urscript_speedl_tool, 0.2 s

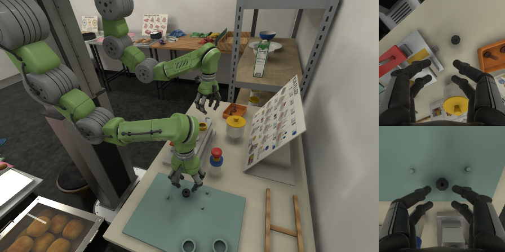R -33 575 401, 0 100 0, -95 0 33, 40, tips 18 -28 147, 18 28 147, -18 27 146, -18 -27 146. L 66 498 767, 0 100 -1, 82 1 58, 42, tips 19 29 146, 18 -29 147, -18 -29 147, -18 29 147. Camera 633, -3 62 79, 100 5 0

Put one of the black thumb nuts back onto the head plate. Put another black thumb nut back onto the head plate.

speedl(in_tool([0.000, 0.000, 0.000, 0.00, 0.00, 0.00]), a=5) # right
rq_move(175) # right
set_thumb([0.000, 0.000, 0.000]) # right
set_index([0.000, 0.000, 0.000]) # right
set_middle([0.000, 0.000, 0.000]) # right
set_ring([0.000, 0.000, 0.000]) # right
speedl(in_tool([0.104, 0.149, 0.141, -0.01, 0.00, -1.57]), a=5) # left
rq_move(171) # left
set_thumb([0.000, 0.000, 0.000]) # left
set_index([0.000, 0.000, 0.000]) # left
set_middle([0.000, 0.000, 0.000]) # left
set_ring([0.000, 0.000, 0.000]) # left
